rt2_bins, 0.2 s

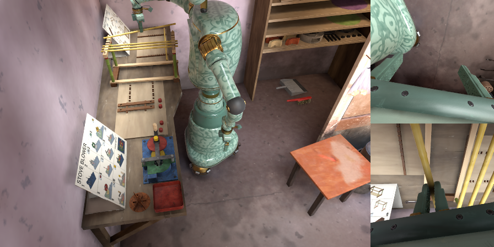R 430 -329 1112, 1 5 -100, -23 97 5, 10. L -22 361 636, 6 -4 -100, 8 100 -4, 110. Base. Camera 310 1436 2020, -6 -68 -73, -99 13 -4

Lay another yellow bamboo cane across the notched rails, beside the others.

0 134 154 128 123 128 101 254 128 128 128 128 128 128 0 128 128 128
